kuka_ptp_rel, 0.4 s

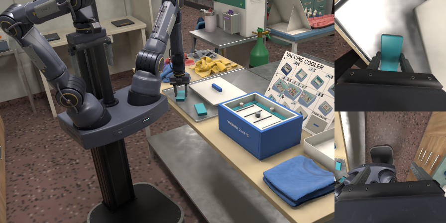R joints -51 -2 -24 86 -19 105 24, 330 -201 504, 0 0 -100, 0 -100 0, 110. L joints 120 31 8 124 27 8 -9, -60 471 22, 0 0 -100, 75 66 0, 49. Torso joints 583. Base. Camera 1310 -645 883, -71 52 -48, 63 77 -10

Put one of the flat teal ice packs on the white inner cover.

L: PTP_REL {A1 -5.99, A2 -12.19, A3 -6.44, A4 3.08, A5 -3.08, A6 9.12, A7 4.36}
L: GRIP(39.1)
